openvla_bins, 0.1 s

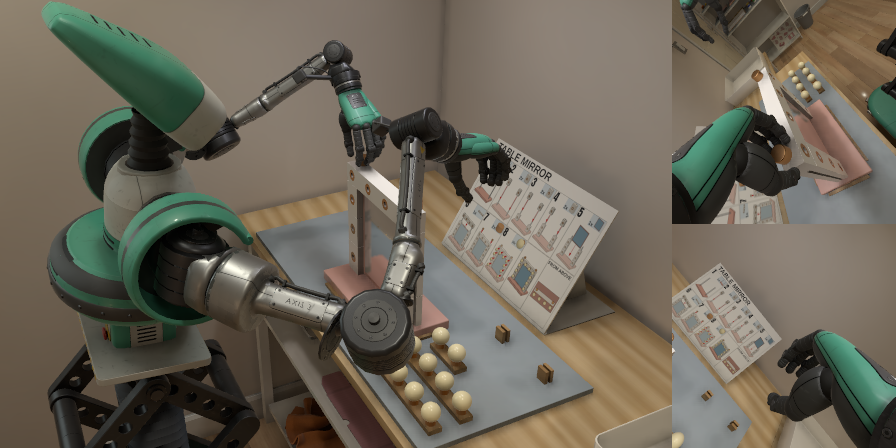R 244 -65 1347, 33 75 57, 67 -61 43, 37, tips 15 21 124, 21 73 126, 4 72 126, -13 73 121, -27 75 109. L 43 -150 1693, 4 87 49, -42 -43 80, 37, tips 15 -23 124, 21 -73 126, 3 -77 127, -13 -72 121, -27 -74 109. Base. Camera 1026, -2 -87 -49

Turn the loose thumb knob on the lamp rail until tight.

128 128 128 128 128 128 97 128 128 128 128 128 128 128 128 128 128 128 128 128 128 128 123 130 125 128 128 128 86 128 128 128 128 128 128 128 128 128 128 128 128 128 128 128 128 128 128
